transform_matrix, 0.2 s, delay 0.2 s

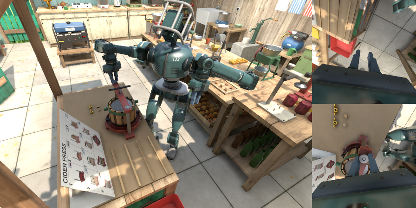R 370 -266 276, 0 5 -100, -99 16 1, 25. L 393 273 318, 26 0 -97, -84 49 -23, 24. Base. Camera 1095 348 846, -71 -30 -64, -42 90 5
right matrix: -0.160 -0.987 0.001 0.370 -0.986 0.159 0.047 -0.266 -0.046 0.006 -0.999 0.276; gripper: 0.025
left matrix: -0.474 -0.841 0.262 0.393 -0.870 0.492 0.005 0.273 -0.133 -0.226 -0.965 0.318; gripper: 0.024
base: 0.000 0.000 0.000

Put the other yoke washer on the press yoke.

right matrix: -0.159 -0.987 0.001 0.370 -0.986 0.159 0.046 -0.266 -0.046 0.006 -0.999 0.272; gripper: 0.017
